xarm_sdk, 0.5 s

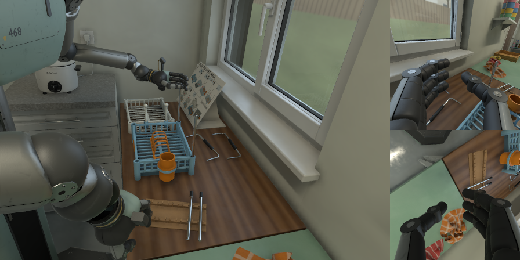R 421 -213 237, 10 46 -88, 1 88 47, 25, tips 0 -23 145, 23 21 146, 0 20 146, -23 21 146. L 400 512 305, 92 -40 -1, -40 -92 -2, 20, tips 0 20 145, 23 -18 147, 0 -18 147, -23 -18 146. Base. Camera 558 -560 689, -7 87 -49, 99 12 8
right.set_servo_cartesian([420.7, -213.3, 236.7, 152.1, 5.1, 176.9])
right.set_gripper_position(169)
right.move_thumb(0.0, -22.5, 145.2)
right.move_index(23.0, 21.0, 146.3)
right.move_middle(0.0, 20.3, 146.3)
right.move_ring(-23.0, 20.7, 146.4)
left.set_servo_cartesian([399.8, 511.7, 305.4, -107.7, -89.0, -96.1])
left.set_gripper_position(138)
left.move_thumb(0.0, 20.1, 145.3)
left.move_index(23.0, -17.9, 146.8)
left.move_middle(0.0, -18.1, 147.1)
left.move_ring(-23.0, -17.8, 146.4)
base.move(0.0, 0.0, 0.0)

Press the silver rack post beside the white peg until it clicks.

right.set_servo_cartesian([419.7, -214.4, 237.2, 152.2, 5.1, 176.9])
right.set_gripper_position(176)
right.move_thumb(0.0, -23.7, 145.3)
right.move_index(23.0, 21.4, 146.3)
right.move_middle(0.0, 20.6, 146.4)
right.move_ring(-23.0, 21.0, 146.5)
left.set_servo_cartesian([397.8, 509.7, 284.8, -90.0, -89.9, -113.7])
left.set_gripper_position(137)
left.move_thumb(0.0, 19.8, 145.2)
left.move_index(23.0, -17.8, 146.7)
left.move_middle(0.0, -18.2, 147.1)
left.move_ring(-23.0, -17.9, 146.3)
